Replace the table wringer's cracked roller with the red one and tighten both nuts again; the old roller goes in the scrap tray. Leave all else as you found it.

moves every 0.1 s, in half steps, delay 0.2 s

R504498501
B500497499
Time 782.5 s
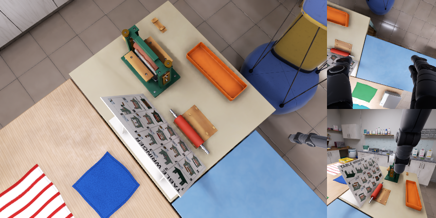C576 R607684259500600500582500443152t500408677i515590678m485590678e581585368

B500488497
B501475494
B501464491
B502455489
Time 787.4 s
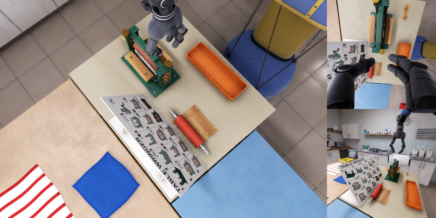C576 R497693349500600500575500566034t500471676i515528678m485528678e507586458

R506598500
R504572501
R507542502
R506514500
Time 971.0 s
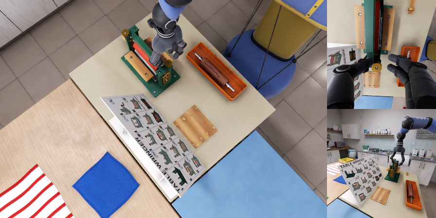C576 R497725354500600499577500564034t500470677i515527678m485527678e486615461

R527500447t500498501
R538500450m500487498
R548498470t500498500m500487497
R559498510i500488497m500494499
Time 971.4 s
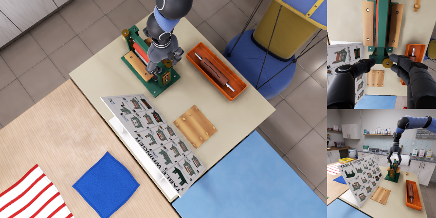C576 R496725346501600501577499564039t500472677i515535680m485534679e488615452

R545496541i500488497m500500501e492498538
R507494548i500496499m500502501
R479496543i500500501
R472500547t500505499i500502500
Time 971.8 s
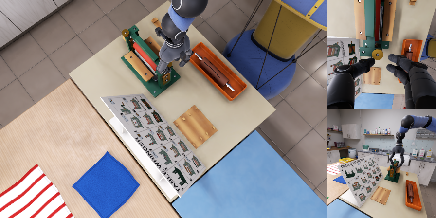C576 R504725348500600500577500564034t500470677i515526678m485526678e488615452

R480500531t500510499i500501500
R494498487t500511498
R503496458t500510498
R505498465
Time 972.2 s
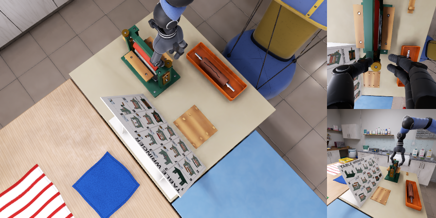C576 R498725354501600499577500564037t500468678i515527678m485527678e486616461

hold
Rt500499500
Rt500497500
Rt500496501
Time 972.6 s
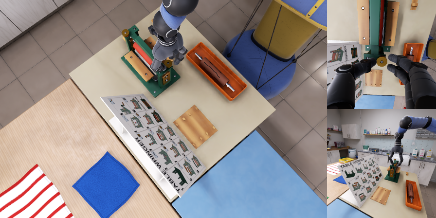C576 R499725348500600500577500564029t500475676i515527678m485527678e487616455

R508496498
R530496496e506494490
R551496496
R529494506
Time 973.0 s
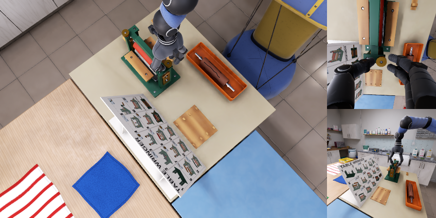C576 R499725349500600500577500564033t500471677i515527678m485527678e487616455

R490496524t500504499
R470498542t500506498
R470498550t500509498
R460498520t500512497
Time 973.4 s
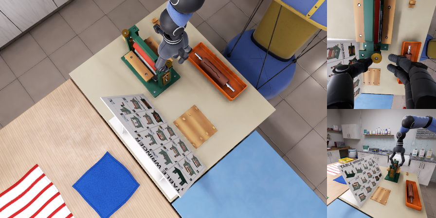C576 R503725349500600500577500564040t500464678i515527678m485527678e487615455

R449496475t500511497e503502474
R473498449t500503499e509498450
R512498447t500498501
R533500449t500496501
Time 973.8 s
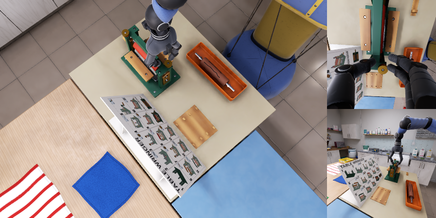C576 R492725351501600500577499564032t500475675i515527678m485532679e486616459

R540498458t500497501m500486497
R551498490m500489498
R558498529i500487497m500498499e495498526
R529496550i500492498m500502500
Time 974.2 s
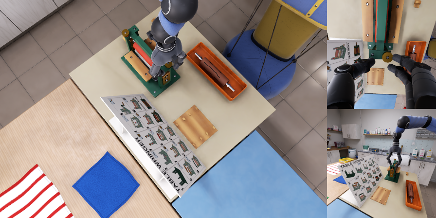C576 R498725344501600500577499564039t500472676i515538680m485528678e488615449

R490494544i500498500
R469498544i500501501
R470500548t500508499
R460498520t500511498
